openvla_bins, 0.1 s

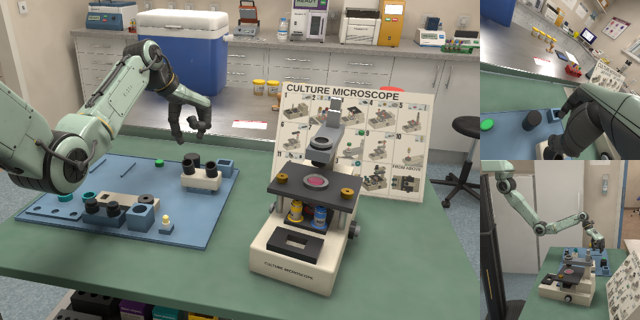R -136 -66 1035, -2 89 46, 79 -27 55, 24, tips 20 26 149, 20 85 150, 8 52 89, -13 48 79. Camera 561, 3 -89 -45

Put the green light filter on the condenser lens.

115 130 142 128 128 128 50 128 129 128 128 127 128 128 128 128 128 128 128
